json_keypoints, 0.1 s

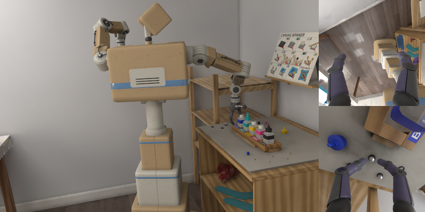R 324 -502 38, 0 0 -100, -64 76 0, 27, tips 0 -22 146, 0 21 146. L 455 280 450, 0 0 -100, 0 -100 0, 126, tips 0 75 146, 0 -74 147. Base. Camera -1634 -292 679, 96 15 -24, 14 -99 -8
{"right": {"points": [323.9, -501.7, 158.2, 338.8, -519.3, 38.2, 308.8, -483.7, 38.2], "thumb": [0.0, -21.9, 146.1], "index": [0.0, 21.2, 146.5]}, "left": {"points": [455.2, 279.4, 570.5, 454.9, 206.5, 450.3, 454.8, 352.6, 450.6], "thumb": [0.0, 74.6, 146.0], "index": [0.0, -74.0, 146.6]}, "base": [0.0, 0.0, 0.000]}

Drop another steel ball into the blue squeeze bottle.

{"right": {"points": [323.6, -502.0, 149.3, 335.7, -516.0, 29.3, 312.0, -487.9, 29.3], "thumb": [0.0, -16.9, 146.1], "index": [0.0, 16.2, 146.5]}, "left": {"points": [455.2, 279.4, 570.5, 454.9, 206.5, 450.4, 454.9, 352.6, 450.7]}}
